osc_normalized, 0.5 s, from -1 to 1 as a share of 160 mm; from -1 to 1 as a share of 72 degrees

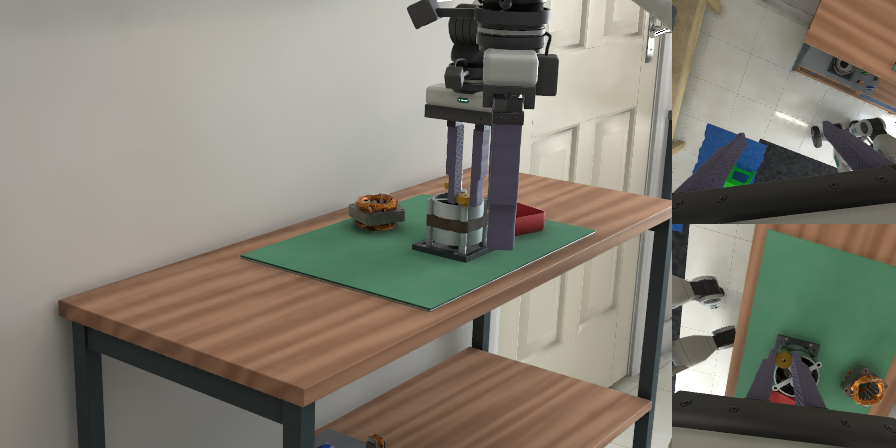R 449 -155 905, 0 0 -100, 91 -42 0, 25. L 408 447 1045, 0 0 -100, 0 -100 0, 128. Base. Camera 432 1514 1343, 12 -95 -28, -99 -13 2

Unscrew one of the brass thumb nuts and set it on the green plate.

[0.000, 0.000, 0.000, 0.000, 0.000, 0.306, 1.00, 0.000, 0.000, 0.000, 0.000, 0.000, 0.000, -1.00, 0.000, 0.000, 0.000]
